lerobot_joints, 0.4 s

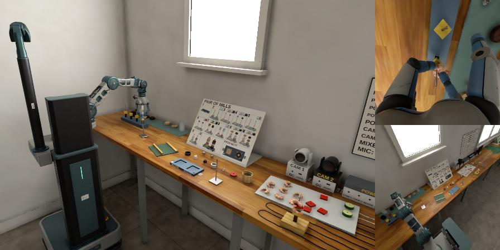R joints 93 -9 43 63 0 75 39, 100 -654 965, 0 0 -100, -55 -84 0, 19, tips 0 -19 158, 103 0 153, 0 19 157, -102 0 153. Torso joints 589. Base. Camera -1598 402 1558, 69 -65 -33, -68 -74 2
{"j1.pos": 92.9, "j2.pos": -8.7, "j3.pos": 42.9, "j4.pos": 62.5, "j5.pos": 0.2, "j6.pos": 74.7, "j7.pos": 38.8, "grip.pos": 12, "thumb_x.pos": 0.0, "thumb_y.pos": -19.0, "thumb_z.pos": 157.6, "index_x.pos": 102.5, "index_y.pos": 0.0, "index_z.pos": 153.2, "middle_x.pos": 0.0, "middle_y.pos": 18.7, "middle_z.pos": 157.0, "ring_x.pos": -101.8, "ring_y.pos": 0.0, "ring_z.pos": 153.2, "t1.pos": 589.3, "forward.pos": 0.0, "left.pos": 0.0, "turn_left.pos": 0.0}

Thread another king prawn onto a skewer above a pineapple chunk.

{"j1.pos": 95.9, "j2.pos": -6.0, "j3.pos": 34.5, "j4.pos": 67.2, "j5.pos": -0.7, "j6.pos": 78.7, "j7.pos": 38.0, "grip.pos": 13, "thumb_x.pos": 0.0, "thumb_y.pos": -20.0, "thumb_z.pos": 157.6, "index_x.pos": 118.8, "index_y.pos": 0.0, "index_z.pos": 142.6, "middle_x.pos": 0.0, "middle_y.pos": 18.8, "middle_z.pos": 157.0, "ring_x.pos": -119.5, "ring_y.pos": 0.0, "ring_z.pos": 142.1, "t1.pos": 589.3, "forward.pos": 0.1, "left.pos": 0.0, "turn_left.pos": 0.0}
